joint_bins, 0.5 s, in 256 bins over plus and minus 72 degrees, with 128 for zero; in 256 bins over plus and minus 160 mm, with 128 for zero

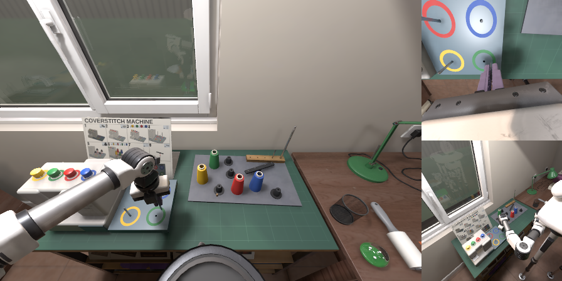R joints -102 102 94 136 84 78 135, 516 191 123, 0 0 -100, 23 -97 0, 5. Torso joints 621. Base. Head 0 42. Camera 254 0 660, 74 0 -67, 0 -100 0

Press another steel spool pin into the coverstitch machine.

123 127 130 126 129 128 136 0 128 128 128 128 128 128
